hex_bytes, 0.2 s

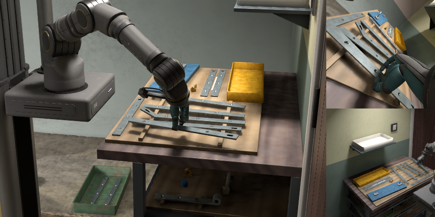R 47 578 1386, 0 100 0, 41 0 91, 8, tips 14 22 92, 15 54 92, 4 31 60. Base. Camera 622, 0 35 94, 100 0 0

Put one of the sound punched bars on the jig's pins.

7DB8D475E7FF802867FFF800800800800800800800800800800800800
